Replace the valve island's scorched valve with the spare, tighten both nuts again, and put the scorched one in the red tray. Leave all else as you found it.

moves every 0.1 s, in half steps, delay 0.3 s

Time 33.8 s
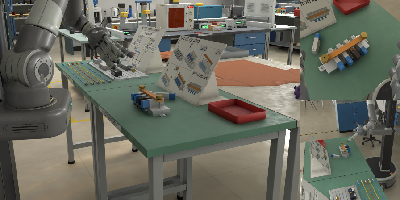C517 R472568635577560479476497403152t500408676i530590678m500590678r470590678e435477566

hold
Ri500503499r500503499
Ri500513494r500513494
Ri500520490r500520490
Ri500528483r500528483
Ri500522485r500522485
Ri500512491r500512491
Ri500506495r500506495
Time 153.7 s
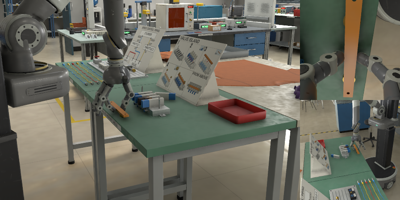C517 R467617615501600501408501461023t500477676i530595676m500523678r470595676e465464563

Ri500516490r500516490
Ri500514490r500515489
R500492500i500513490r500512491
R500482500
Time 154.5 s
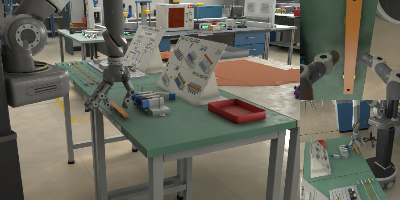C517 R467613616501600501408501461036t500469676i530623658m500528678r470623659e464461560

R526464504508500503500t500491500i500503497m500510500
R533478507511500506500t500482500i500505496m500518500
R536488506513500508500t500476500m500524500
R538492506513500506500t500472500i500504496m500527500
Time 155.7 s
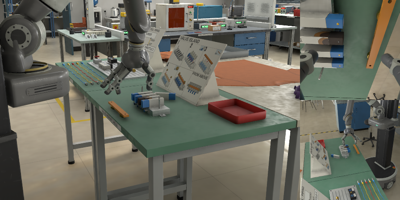C517 R486597620490597524408500460115t500430676i530625657m500568678r470624657e476462534

R535494508513500504500
R536498506513500506500
R527508506511500506500
R521518506510500504500
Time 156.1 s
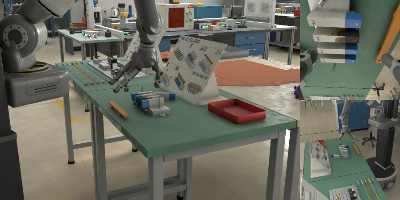C517 R494596622486593533408501460116t500429676i530625657m500568678r470624657e482468526

R512524504
R506522501
R500514500
hold
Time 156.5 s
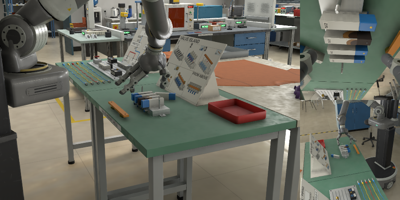C517 R499599623483591539408500460116t500429676i530625657m500568678r470624657e488475522

hold
hold
R502512500
R502526500
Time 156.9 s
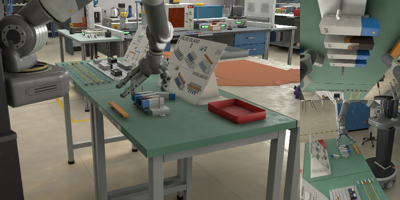C517 R499601623483591539408500460116t500429676i530625657m500568678r470624657e488476523

R500536500
R500536500t500505500m500495500
R500526500t500513500m500488500
R500516500m500487500
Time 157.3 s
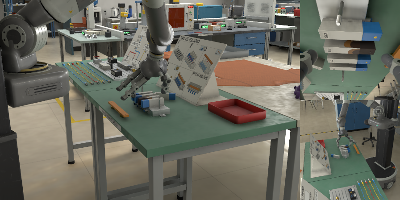C517 R500606623483591539408500460116t500429676i530625657m500568678r470624657e490479524

Rm500488500
Rt500495500m500495500
Rt500495500i500499501r500499501
Rt500498500i500494505m500494500r500495504
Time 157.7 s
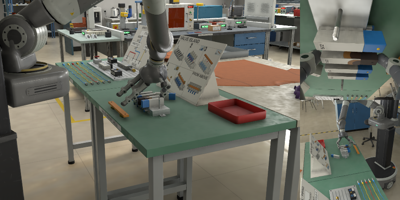C517 R500610623483591539408500460095t500439676i530625657m500557678r470624657e492482525

Ri500493506r500493506
Rt500505500i500493506m500490500r500493506
Ri500492506r500492506
Ri500492506r500493505
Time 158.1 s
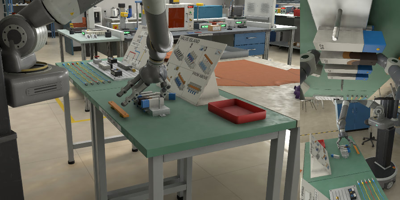C517 R499610623483591539408500460097t500435676i530620661m500556678r470620661e492481525

hold
Ri500495504r500495503
Rr500495503
Ri500499501r500495503
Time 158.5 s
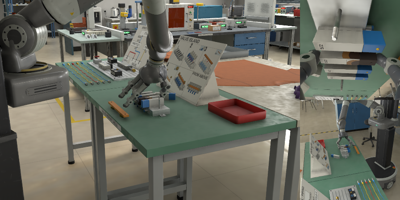C517 R499610623483591539408500460094t500437676i530612667m500555678r470612667e492481525

Ri500503498r500496502
hold
R502496500
R502490500
R502476500
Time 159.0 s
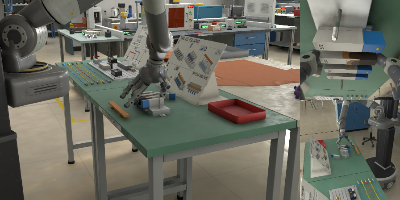C517 R499610623483591539408500460094t500437676i530611668m500555678r470606670e492481525

R502462500
R509452497500502500500
R521450495500506500500
R542458491498512502500
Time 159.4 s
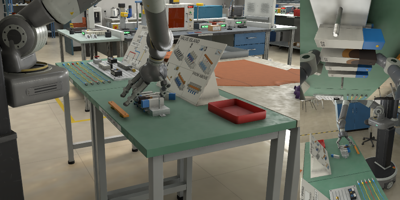C517 R500605623484591539408500460094t500437676i530613667m500554678r470605671e490479524

R563470488496518501500
R579482487498524500500
R590490482498526500500
R592494481496526499500
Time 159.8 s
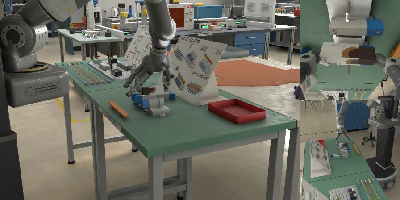C517 R507596622486591539406500467094t500436676i530613667m500554678r470605671e487475521

R592496483498526498500
R592500483498528498500
R592500481498528498500
R592504483500528498500
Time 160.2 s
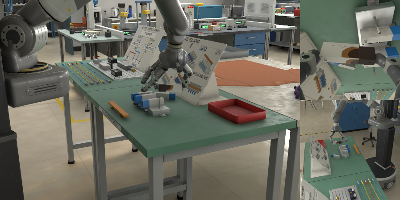C517 R526594618493592539401499485094t500436676i530613667m500554678r470605671e489477521

R592508483500528498500
R594510481500526498500
R592512481502526498500
R592516483503528496500
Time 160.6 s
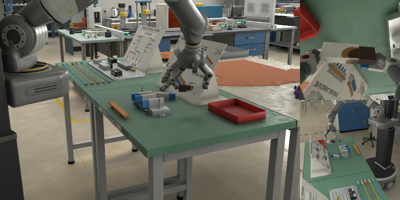C517 R550595614503592539400500509094t500436676i530613667m500554678r470605671e492481523

R592518483503528496500
R586518484503526496500
R578518484503522496500
R557514487502516498500
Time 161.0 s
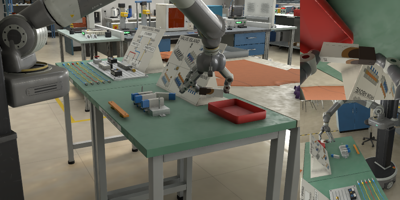C517 R568598610511592539404500527094t500436676i530613667m500554678r470605671e496490526

R535508494502510498500
R516504499500506498500
hold
hold
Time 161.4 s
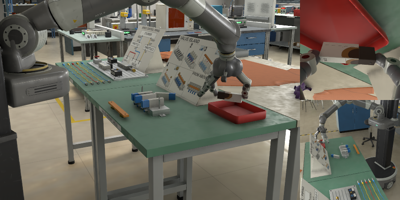C517 R583602607516591538409499541094t500436676i530613667m500554678r470605671e499498528

R500500498500500498500
hold
R500498500
hold
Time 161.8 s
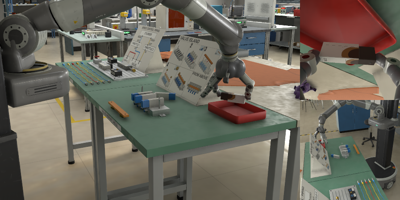C517 R584602607518591538409500542094t500436676i530613667m500554678r470605671e499498528

hold
R500506500
R500516500
R500528500
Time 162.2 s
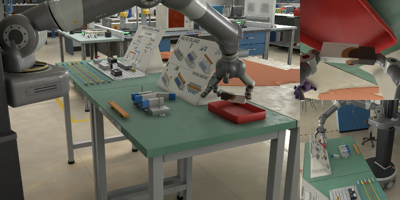C517 R584602607518591538409500542094t500436676i530613667m500554678r470605671e499498528

R502536502
R502538502
R500534500m500495500
R500524500t500501500m500498500
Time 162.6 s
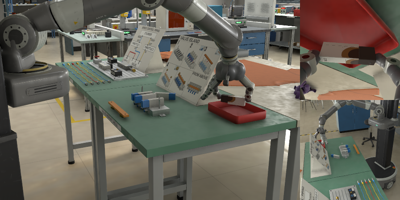C517 R585608607518591538409500542094t500436676i530613667m500554678r470605671e500502529

R500514500t500499500m500501500
R500506500t500498500m500502500
Rt500496500m500503500
Rt500495500m500504500
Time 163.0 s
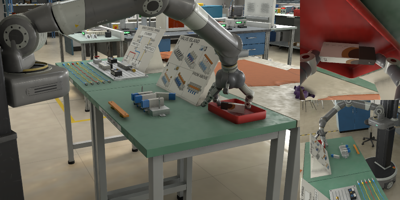C517 R585614607518591538409500542095t500436676i530613667m500554678r470605671e501505530

Rt500495500i500506496m500509500r500509494
Rt500499500i500507495r500513492
Rt500501500r500513491
Rt500502500i500506495r500511492
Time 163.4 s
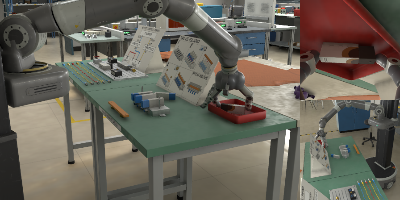C517 R585614607518591538409500542103t500432676i530613667m500558678r470605670e501505530

R500498500i500506494r500507494
R500492500
R500480500i500502498r500501499
R500464500i500503497r500504496
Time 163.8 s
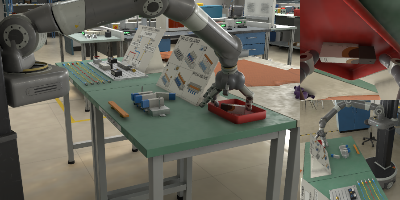C517 R585614607518591538409500542109t500433676i530621660m500564678r470622660e501505530

R493450503i500503497
R482438509496498499500i500503497r500504496
R462434520493498495500t500496500i500503497m500504500r500504496
R435436536489500490500i500503497r500503497
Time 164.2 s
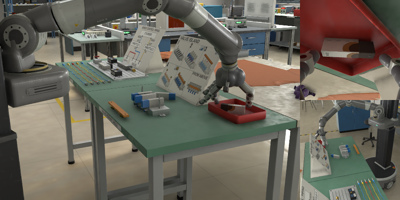C517 R584607608518591538409500542108t500433676i530619662m500564678r470622660e500500529

R413446551486500488500t500497500i500503497
R401454561484498483500i500503497r500503497
R396462568488496484500
R397468572492496487500i500505496
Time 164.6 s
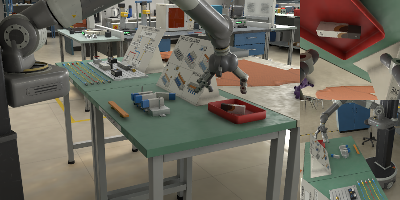C517 R574594613523591533409508542114t500430676i530617663m500568678r470621660e491481535

R398480577498494489500r500503497
R401492583501492496500
R407504584500492502500i500505496
R414520583496490510500i500505496r500503497
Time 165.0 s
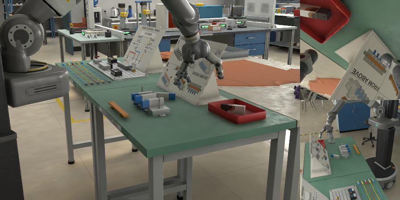C517 R552586628533590528410521538115t500430676i530617664m500568678r470621661e474466550

R422538581489490516500
R433552576478490525500r500503497
R445560566471490530500r500503497
R457562552469492529500r500503497
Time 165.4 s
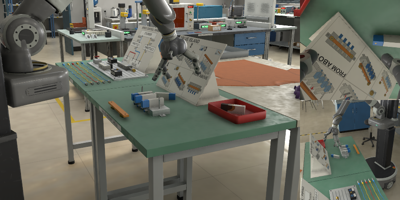C517 R532589646528592528407519532115t500430676i530623659m500568678r470619662e470468562

R468554537471494526500r500503497
R478540523479496519500r500504497
R488524510486498510500
R495508503
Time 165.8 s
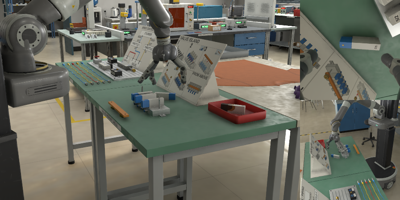C517 R520602659507599509403505523115t500430676i530625657m500568678r470617664e475489578

Rr500505496
Rr500505496
Rr500504496
R502504498
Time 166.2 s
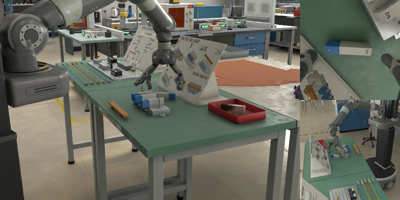C517 R517606661500600500402500521115t500430676i530625657m500568678r470620661e475495582

R502516498r500503497
R502528498r500503497
R500536498
R500534500500502500500t500507500m500494500
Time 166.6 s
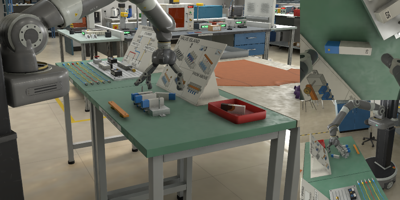C517 R517607661500600500402500521115t500430676i530625657m500568678r470621660e475496582

R500524500t500512500m500489500
R500514500500500500500m500489500
R502504498t500508500m500489500
Rt500495500m500499500
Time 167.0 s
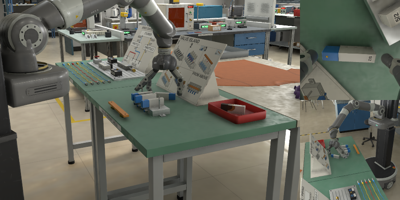C517 R517614661500600500402500522110t500432676i530625657m500565678r470621661e476500584

Rt500497501i500496504m500495500r500502499
Ri500493506m500496500r500498501
Rt500504500i500493506m500492500r500496503
Rt500506500i500493506m500493500r500492506
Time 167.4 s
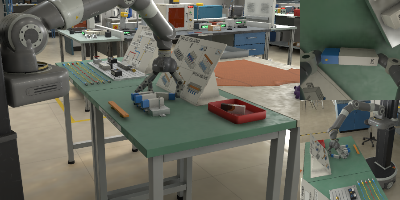C517 R518615661500600500402500522097t500437676i530625657m500558678r470621661e476501584

Ri500493505m500493500r500492506
Ri500495504r500492506
Rr500494504
Ri500498502
